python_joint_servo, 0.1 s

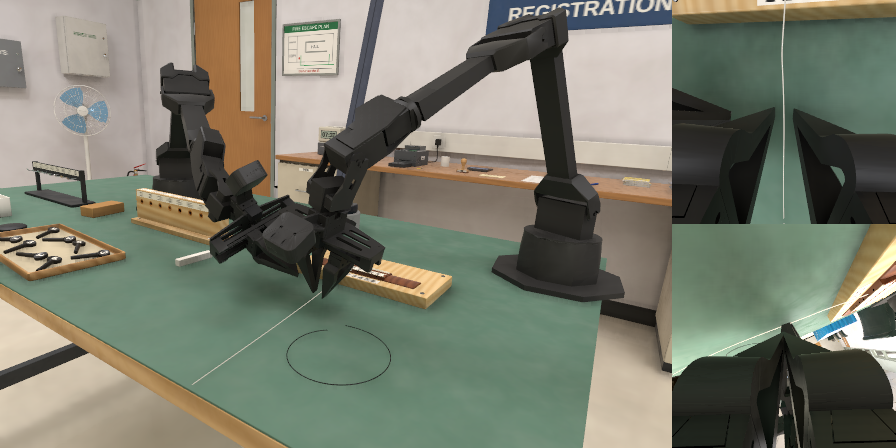R joints 54 46 73 76 26 -68, 383 122 41, 9 85 -53, -89 30 34, 0. L joints 35 25 96 19 60 19, 389 172 22, -15 -23 -96, 8 97 -25, 16. Camera 889 453 263, -86 -45 -24, -47 88 4
right.servo_j([0.942, 0.802, 1.277, 1.335, 0.457, -1.195])
right.gripper.move(0.000)
left.servo_j([0.608, 0.443, 1.672, 0.328, 1.044, 0.337])
left.gripper.move(0.016)

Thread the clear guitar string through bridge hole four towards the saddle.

left.servo_j([0.609, 0.443, 1.678, 0.330, 1.042, 0.337])
